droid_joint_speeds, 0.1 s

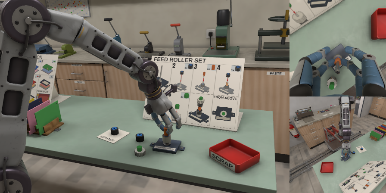R joints 35 14 113 0 31 90, 773 -319 82, 31 -21 -93, -57 -82 0, 36, tips 19 -26 146, 18 26 146, -18 14 146, -18 -15 145. Torso joints 279. Camera -91 -617 552, 85 38 -35, 38 -92 -8

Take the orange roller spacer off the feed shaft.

[0.00, 0.00, 0.00, 0.00, 0.00, 0.00, 0.71, 0.000, 0.000, 0.000, 0.000, 0.000, 0.000, 0.000, -0.008, -0.013, 0.000, 0.014, -0.003, 0.000]
